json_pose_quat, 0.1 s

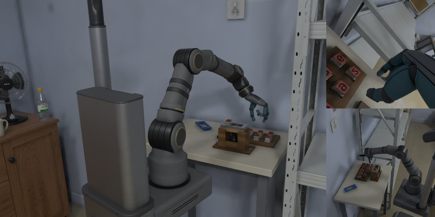R 534 -80 116, 0 -1 -100, 19 -98 1, 17, tips 12 18 104, 13 60 105, 5 36 62. Base. Camera -632 -666 545, 69 67 -28, 69 -72 -4
{"arm": {"position": [0.534, -0.080, 0.116], "rotation": [0.004, 0.995, 0.097, -0.001], "gripper": 0.017, "thumb": [0.012, 0.018, 0.104], "index": [0.013, 0.060, 0.105], "middle": [0.005, 0.036, 0.062]}, "base": [0.000, 0.000, 0.000]}

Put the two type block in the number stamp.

{"arm": {"position": [0.563, -0.105, 0.087], "rotation": [0.003, 0.995, 0.101, -0.001], "index": [0.013, 0.061, 0.105]}}
